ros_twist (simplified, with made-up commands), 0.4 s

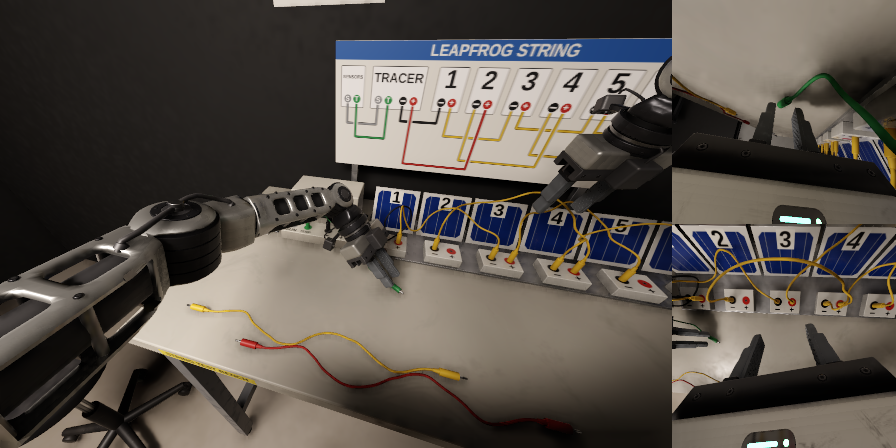R 470 -390 219, 26 0 -97, 0 -100 0, 59. L 470 -120 30, -39 -59 -71, 83 -56 0, 24. Base. Head 0 37. Camera 127 0 434, 80 0 -60, 0 -100 0

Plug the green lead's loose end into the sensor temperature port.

right_twist: {linear: {x: 0.000, y: 0.000, z: 0.000}, angular: {x: 0.00, y: 0.00, z: 0.00}}
right_gripper: {position: 0.059}
left_twist: {linear: {x: -0.010, y: -0.012, z: -0.023}, angular: {x: 0.00, y: 0.00, z: 0.01}}
left_gripper: {position: 0.024}
cmd_vel: {linear: {x: 0.000, y: 0.000}, angular: {z: 0.000}}
head: {pan: 0.00, tilt: 0.00}
